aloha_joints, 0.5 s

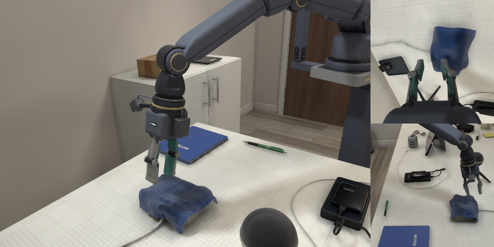R joints -8 72 -15 45 18 53 65, 749 27 879, 21 1 -98, -92 -34 -20, 40. Camera 945 503 1209, -44 -80 -40, -87 50 -5
[-0.138, 1.249, -0.263, 0.794, 0.308, 0.919, 1.138, 0.41]

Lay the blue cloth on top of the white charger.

[-0.167, 1.043, -0.272, 1.009, 0.295, 0.917, 1.117, 0.99]
